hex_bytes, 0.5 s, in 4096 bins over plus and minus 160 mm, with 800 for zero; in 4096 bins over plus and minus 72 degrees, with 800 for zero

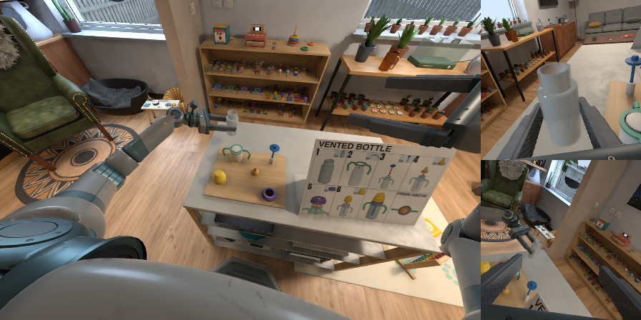R 291 188 319, -53 32 78, 74 -27 61, 128. L -42 502 633, 90 34 26, 26 2 -96, 59. Base. Camera 622, 0 78 63, 100 0 0

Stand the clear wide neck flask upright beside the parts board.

80080080080080080000069A7FC8698008008009E9800800800
